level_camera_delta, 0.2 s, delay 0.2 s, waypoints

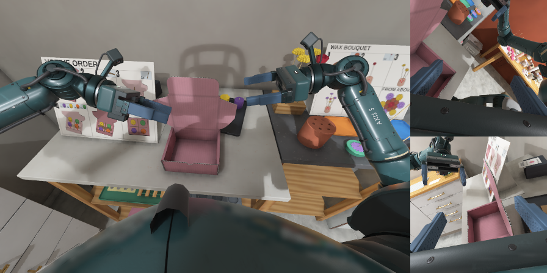R 117 233 363, -96 26 10, 14 14 98, 110. L -95 245 285, 93 36 -6, 16 -53 -84, 110. Base. Head -9 49. Camera 508, 0 76 65, 100 0 0

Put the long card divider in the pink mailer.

R500501500 L499545502537525529500 B499500500
